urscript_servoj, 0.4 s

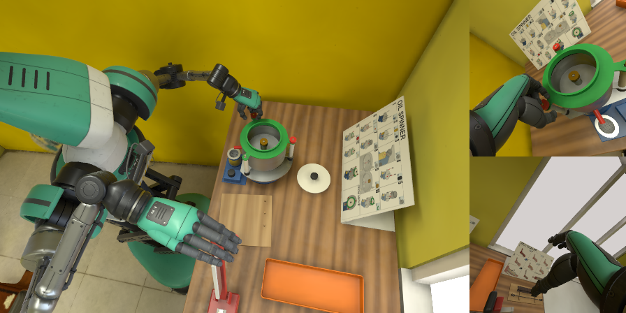R joints 133 63 -80 123 -113 93 -116, 453 -219 571, 49 -9 -87, 85 -15 50, 96, tips 15 -12 123, 21 106 124, 4 106 125, -13 107 122, -28 104 102. L joints 4 53 13 135 45 -93 33, 415 322 231, -1 1 -100, -99 -11 1, 16, tips 15 -25 124, 15 -71 125, 6 -43 74, -10 -40 66, -21 -39 59. Torso joints 288. Base. Camera 574 -343 1129, -18 47 -86, 97 22 -8
servoj([2.3290, 1.0999, -1.3905, 2.1507, -1.9740, 1.6173, -2.0280]) # right
rq_move(0) # right
set_thumb([0.015, -0.012, 0.123]) # right
set_index([0.021, 0.106, 0.124]) # right
set_middle([0.004, 0.106, 0.125]) # right
set_ring([-0.013, 0.107, 0.122]) # right
set_little([-0.028, 0.104, 0.102]) # right
servoj([0.0747, 0.9258, 0.2216, 2.3536, 0.7927, -1.6299, 0.5742]) # left
rq_move(211) # left
set_thumb([0.015, -0.025, 0.124]) # left
set_index([0.015, -0.071, 0.125]) # left
set_middle([0.006, -0.043, 0.074]) # left
set_ring([-0.010, -0.040, 0.066]) # left
set_little([-0.021, -0.039, 0.059]) # left
set_torso([0.288])
set_base([0.000, 0.000, 0.0000])

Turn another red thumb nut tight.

servoj([2.3284, 1.0963, -1.3913, 2.1486, -1.9750, 1.6172, -2.0269]) # right
servoj([0.0955, 0.9444, 0.2473, 2.2345, 0.8331, -1.5737, 0.4851]) # left
rq_move(214) # left
set_index([0.015, -0.067, 0.125]) # left
set_base([0.000, 0.000, 0.0002])
